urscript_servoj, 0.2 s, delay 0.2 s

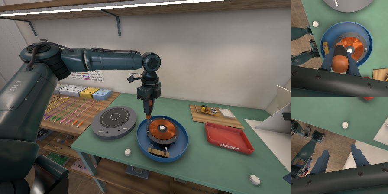R joints 102 73 -89 121 -81 99 10, 367 -310 175, 0 -1 -100, 64 -77 0, 56. L joints 118 35 -107 99 112 -87 135, 453 143 210, 0 1 -100, 97 -26 0, 29. Torso joints 335. Base. Camera 113 32 487, 80 30 -51, 35 -94 0
servoj([1.7778, 1.2672, -1.5493, 2.1099, -1.4065, 1.7358, 0.1662]) # right
rq_move(125) # right
servoj([2.0538, 0.6137, -1.8631, 1.7270, 1.9536, -1.5200, 2.3555]) # left
rq_move(188) # left
set_torso([0.335])
set_base([0.000, 0.000, 0.0000])

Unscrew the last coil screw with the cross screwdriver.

servoj([2.0569, 0.6155, -1.8569, 1.7233, 1.9618, -1.5283, 2.3547]) # left
rq_move(255) # left
set_base([0.000, 0.000, 0.0003])
